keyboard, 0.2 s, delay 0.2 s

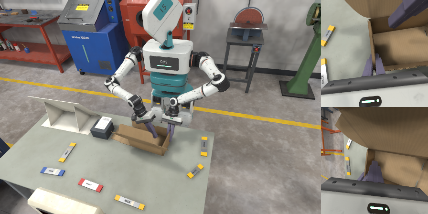R -98 949 793, 39 88 -28, -81 47 34, 0. L -13 1035 830, -20 86 -47, -92 0 39, 9. Base. Camera 1869, -5 67 74, 100 7 0

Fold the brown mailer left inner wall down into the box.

R> a13 r6 w22 e1 j4 z2 L> z16
